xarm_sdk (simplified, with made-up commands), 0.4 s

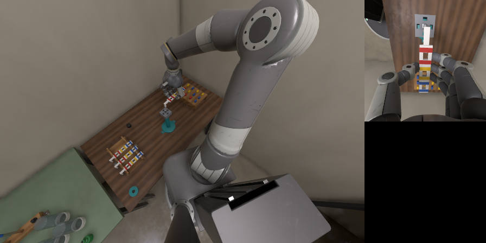R 517 -12 291, 2 2 -100, 89 46 3, 22, tips 0 -24 175, 30 21 178, 0 21 178, -30 21 178. Base. Camera 2 132 869, 47 -18 -86, -36 -93 0
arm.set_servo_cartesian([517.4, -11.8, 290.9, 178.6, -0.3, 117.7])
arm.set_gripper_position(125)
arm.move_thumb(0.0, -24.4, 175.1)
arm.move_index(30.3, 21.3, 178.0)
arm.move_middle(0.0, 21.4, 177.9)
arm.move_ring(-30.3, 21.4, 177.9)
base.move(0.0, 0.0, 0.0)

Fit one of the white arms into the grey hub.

arm.set_servo_cartesian([519.5, -21.8, 256.9, 178.9, 0.0, 117.6])
arm.set_gripper_position(42)
arm.move_thumb(0.0, -6.8, 168.4)
arm.move_index(30.3, 12.0, 174.6)
arm.move_middle(0.0, 12.1, 174.6)
arm.move_ring(-30.3, 12.1, 174.6)
base.move(0.3, 0.0, 0.0)
